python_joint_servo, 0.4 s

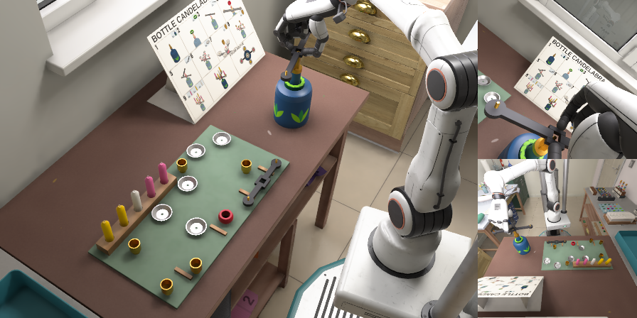R joints 53 0 98 13 69 -76, 473 -346 1027, 2 2 -100, 99 -11 2, 13, tips 25 42 154, 25 90 157, 9 64 89, -15 61 79, -31 59 73. Torso joints 356. Camera 188 834 1934, 24 -62 -75, -93 -37 1
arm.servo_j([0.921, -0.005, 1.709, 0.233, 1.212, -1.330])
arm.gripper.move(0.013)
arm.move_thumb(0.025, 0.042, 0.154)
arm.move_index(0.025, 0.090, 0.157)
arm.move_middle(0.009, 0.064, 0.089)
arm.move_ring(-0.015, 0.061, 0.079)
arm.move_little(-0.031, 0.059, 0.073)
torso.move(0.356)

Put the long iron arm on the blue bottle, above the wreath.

arm.servo_j([0.921, -0.004, 1.731, 0.248, 1.187, -1.336])
arm.gripper.move(0.000)
arm.move_thumb(0.024, 0.057, 0.149)
arm.move_index(0.028, 0.074, 0.148)
arm.move_middle(0.009, 0.063, 0.089)
arm.move_ring(-0.014, 0.060, 0.079)
arm.move_little(-0.030, 0.059, 0.073)
